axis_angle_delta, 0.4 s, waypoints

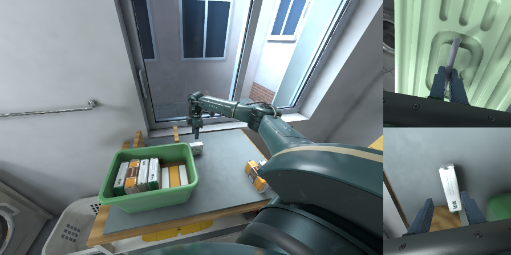R 551 -393 160, -1 0 -100, -93 37 1, 49. L 364 500 300, 23 9 -97, -92 -32 -24, 9. Base. Camera 101 -51 609, 66 -47 -58, -58 -82 0

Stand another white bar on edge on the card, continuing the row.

right position: -0.4 1.7 -6.2; rotation: -0.24 0.62 0.75 0.1
left position: 0.0 0.0 0.1; gripper: 0.0
base: 0.0 0.0 0.0
